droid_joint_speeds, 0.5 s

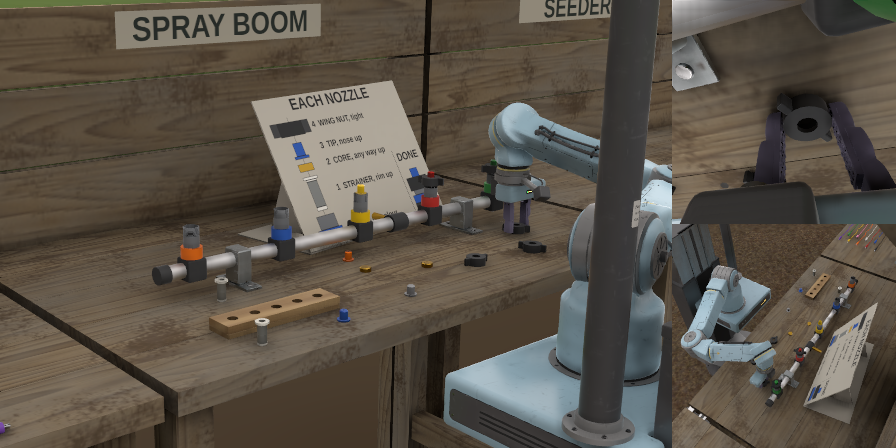R joints 73 93 105 93 138 -135 -111, 517 -312 837, -1 -1 -100, 0 -100 1, 34. Torso joints 447. Base. Camera -745 1193 1375, 74 -62 -27, -64 -77 1

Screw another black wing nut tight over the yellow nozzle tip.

[-0.11, -0.31, 0.01, -0.01, 0.31, 0.01, 0.18, 0.66, 0.005, 0.000, 0.000, 0.000]
